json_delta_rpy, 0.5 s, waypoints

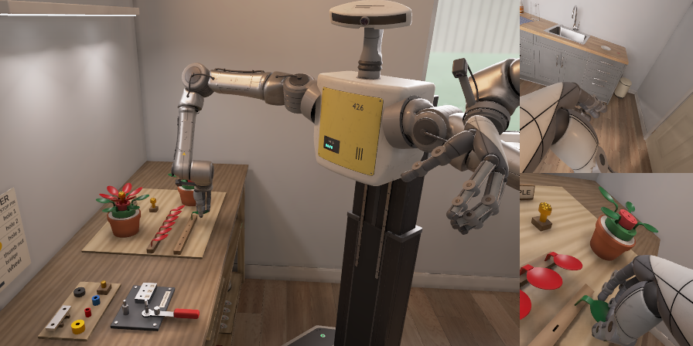R 315 -530 67, 2 2 -100, -52 -85 -2, 17, tips 15 28 135, 26 75 136, 6 48 125, -12 66 132. L 457 451 548, 68 -37 -63, -37 -92 13, 104, tips 9 10 133, 25 -112 135, 6 -113 135, -11 -113 131. Base. Camera 986 729 785, -56 -74 -37, -80 60 2

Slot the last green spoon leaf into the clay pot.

{"right": {"position": {"x": -6.5, "y": -10.8, "z": 72.9}, "rotation": {"roll": 0.1, "pitch": 0.7, "yaw": -7.1}, "grip": 0.13, "thumb": {"thumb_x": 0.0, "thumb_y": 2.7, "thumb_z": -0.4}, "index": {"index_x": -0.2, "index_y": -1.5, "index_z": -0.2}, "middle": {"middle_x": 0.3, "middle_y": -0.3, "middle_z": -0.2}, "ring": {"ring_x": 0.1, "ring_y": -1.0, "ring_z": -0.2}}, "left": {"position": {"x": -0.3, "y": 0.1, "z": -0.3}, "rotation": {"roll": 0.0, "pitch": -0.1, "yaw": 0.0}}, "base": {"forward": -0.1, "left": 0.1, "turn_left": 0.0}}
